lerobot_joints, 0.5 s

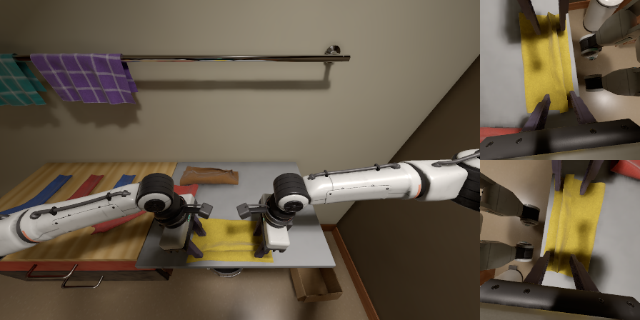R joints 83 32 -104 118 77 -67 -3, 347 -55 785, -1 17 -98, 100 1 0, 50. L joints 56 45 -74 123 68 -85 -16, 346 123 786, 0 -17 -99, -100 -1 1, 50. Torso joints 326. Base. Head 0 42. Camera 154 0 1302, 74 0 -67, 0 -100 0
{"right_j1.pos": 82.5, "right_j2.pos": 32.3, "right_j3.pos": -103.9, "right_j4.pos": 118.0, "right_j5.pos": 76.5, "right_j6.pos": -67.5, "right_j7.pos": -2.8, "right_grip.pos": 39, "left_j1.pos": 55.9, "left_j2.pos": 45.4, "left_j3.pos": -74.5, "left_j4.pos": 123.2, "left_j5.pos": 68.2, "left_j6.pos": -85.4, "left_j7.pos": -15.8, "left_grip.pos": 39, "t1.pos": 326.2, "forward.pos": 0.0, "left.pos": 0.0, "turn_left.pos": 0.0, "pan.pos": 0.1, "tilt.pos": 42.0}

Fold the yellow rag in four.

{"right_j1.pos": 81.7, "right_j2.pos": 30.9, "right_j3.pos": -103.3, "right_j4.pos": 117.8, "right_j5.pos": 78.7, "right_j6.pos": -68.2, "right_j7.pos": -1.9, "right_grip.pos": 39, "left_j1.pos": 55.5, "left_j2.pos": 44.0, "left_j3.pos": -74.7, "left_j4.pos": 123.8, "left_j5.pos": 69.4, "left_j6.pos": -86.6, "left_j7.pos": -13.7, "left_grip.pos": 39, "t1.pos": 326.2, "forward.pos": 0.0, "left.pos": 0.0, "turn_left.pos": 0.0, "pan.pos": 0.0, "tilt.pos": 42.0}
